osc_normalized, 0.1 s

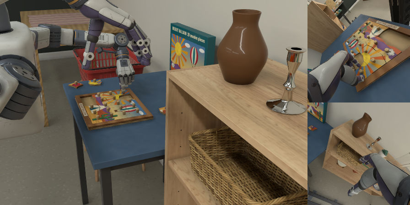R 278 -333 419, 0 0 -100, 100 0 0, 96, tips 15 -12 123, 21 106 124, 4 106 125, -13 107 122, -28 104 102. L 508 417 36, 0 0 -100, 11 99 0, 16, tips 15 -24 124, 15 -67 126, 6 -44 67, -10 -41 58, -22 -40 53. Camera 108 -967 624, 34 84 -42, 93 -37 0

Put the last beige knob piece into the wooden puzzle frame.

[0.000, 0.000, 0.000, 0.000, 0.000, 0.000, -1.00, 0.000, 0.000, 0.000, 0.000, 0.000, 0.000, 0.000, 0.000, 0.000, 0.000, 0.000, 0.000, 0.000, 0.000, 0.000, -0.007, 0.014, 0.054, 0.000, 0.001, 0.056, 0.72, 0.000, 0.000, 0.000, 0.000, 0.000, 0.000, 0.000, 0.010, 0.018, 0.000, 0.000, 0.000, 0.000, 0.000, 0.000]
